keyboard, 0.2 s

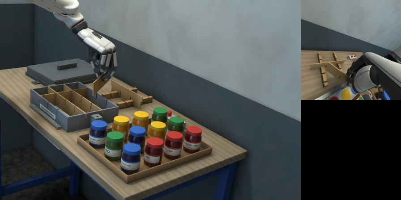R -125 558 1575, 8 100 -3, 98 -8 -18, 0, tips 22 57 176, 34 76 177, 10 76 177, -14 61 80, -31 59 72. Base. Camera 690, 4 38 93, 99 -12 0

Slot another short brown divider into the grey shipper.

> a21 s17 e8
